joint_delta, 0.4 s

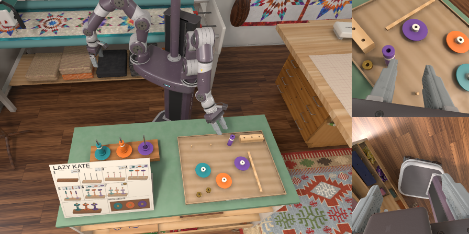R joints 58 -15 42 110 0 42 10, 204 -418 1031, 0 0 -100, -93 -38 0, 94. L joints 40 -3 43 124 -131 32 -17, 274 488 1002, 18 68 -72, 97 -24 1, 40. Torso joints 730. Base. Camera 993 588 2021, -53 -28 -80, -50 87 2

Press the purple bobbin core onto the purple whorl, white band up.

R500505487507499500501500 L587522520466468505511500 T498 B500500500
